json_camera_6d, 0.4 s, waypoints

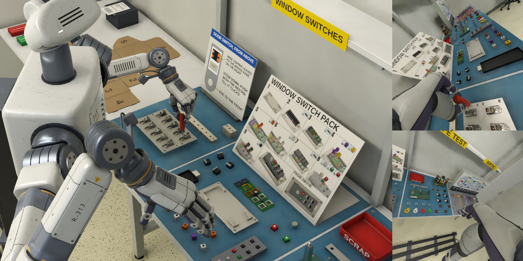R -38 168 1140, 0 78 63, 100 3 -4, 96, tips 15 -12 123, 21 106 124, 4 106 125, -13 107 122, -28 104 102. L -45 -40 2081, 4 80 59, -78 -35 52, 5, tips 16 -32 124, 16 -58 125, 7 -45 63, -11 -43 56, -22 -42 51. Base. Camera 1392, 0 -78 -63
{"right": {"position": [-0.038, 0.168, 1.140], "rotation": [0.047, -0.627, 0.778, 0.999, 0.030, -0.037], "gripper": 0.096, "thumb": [0.015, -0.012, 0.123], "index": [0.021, 0.106, 0.124], "middle": [0.004, 0.106, 0.125], "ring": [-0.013, 0.107, 0.122], "little": [-0.028, 0.104, 0.102]}, "left": {"position": [-0.045, -0.040, 2.081], "rotation": [-0.619, 0.484, -0.619, -0.784, -0.345, 0.515], "gripper": 0.005, "thumb": [0.016, -0.032, 0.124], "index": [0.016, -0.058, 0.125], "middle": [0.007, -0.045, 0.063], "ring": [-0.011, -0.043, 0.056], "little": [-0.022, -0.042, 0.051]}, "base": [0.000, 0.000, 0.000]}

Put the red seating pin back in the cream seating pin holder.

{"right": {"position": [-0.037, 0.168, 1.141], "rotation": [0.047, -0.627, 0.778, 0.999, 0.030, -0.036], "gripper": 0.096, "thumb": [0.015, -0.012, 0.123], "index": [0.021, 0.106, 0.124], "middle": [0.004, 0.106, 0.125], "ring": [-0.013, 0.107, 0.122], "little": [-0.028, 0.104, 0.102]}, "left": {"position": [0.090, -0.067, 2.119], "rotation": [-0.619, 0.485, -0.618, -0.785, -0.346, 0.514], "gripper": 0.000, "thumb": [0.020, -0.058, 0.114], "index": [0.021, -0.034, 0.113], "middle": [0.007, -0.044, 0.063], "ring": [-0.011, -0.043, 0.055], "little": [-0.022, -0.042, 0.051]}, "base": [0.000, 0.000, 0.000]}
